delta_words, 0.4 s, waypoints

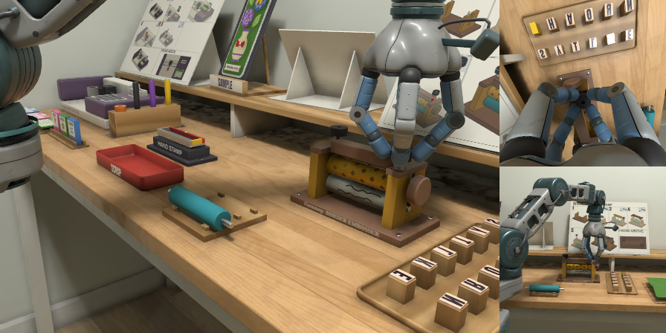R 195 159 553, 0 100 0, -95 0 30, 23, tips 0 -22 156, 23 0 157, 0 20 156, -19 0 155. Base. Camera 280, 0 32 95, 100 -1 0

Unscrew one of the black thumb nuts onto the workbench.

R left 1 up 1 away 1 cw 43 open 4t500498500i501500500m500502500r498500500 B500500500
